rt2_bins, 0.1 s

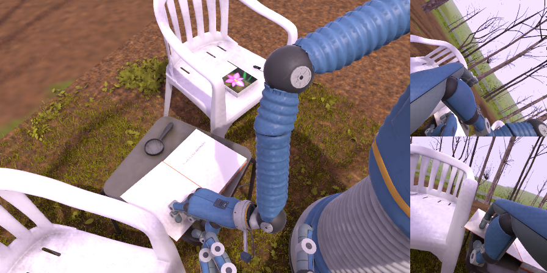R 729 -164 488, 45 -11 -88, 61 -69 40, 27, tips 29 38 176, 30 111 178, 11 70 120, -19 65 107. L 614 69 906, -13 -99 6, -99 12 -3, 154, tips 26 17 196, 37 -167 199, 7 -168 200, -22 -169 194. Camera 761 246 1483, -15 -61 -78, -97 24 0

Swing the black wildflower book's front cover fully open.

0 128 128 127 130 132 126 210 128 128 128 128 128 128 128 128 128 128 128 128 128 128 128 128 128 128 0 128 128 128 128 128 128 128 128 128 128 128 128
